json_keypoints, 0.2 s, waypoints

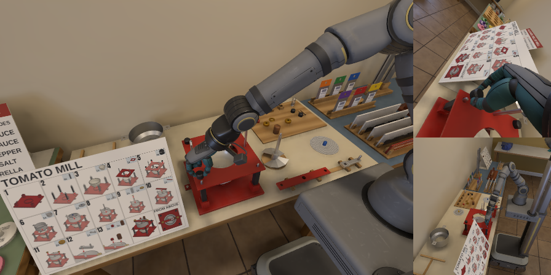R 314 412 964, 0 0 -100, 28 96 0, 8, tips 13 26 104, 13 54 105, 6 38 52. Base. Camera -14 475 1409, 71 -20 -68, -32 -95 -6
{"arm": {"points": [314.0, 411.7, 1083.7, 310.3, 398.8, 963.7, 317.9, 425.3, 963.8], "thumb": [12.7, 25.6, 104.3], "index": [13.0, 53.5, 105.1], "middle": [5.5, 37.9, 52.4]}, "base": [0.0, 0.0, 0.000]}

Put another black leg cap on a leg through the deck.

{"arm": {"points": [314.6, 409.8, 1084.0, 311.9, 400.5, 964.0, 317.5, 419.7, 964.0], "thumb": [13.6, 35.3, 101.4], "index": [14.5, 42.9, 102.1], "middle": [5.5, 37.9, 52.3]}, "base": [0.0, -0.2, 0.000]}
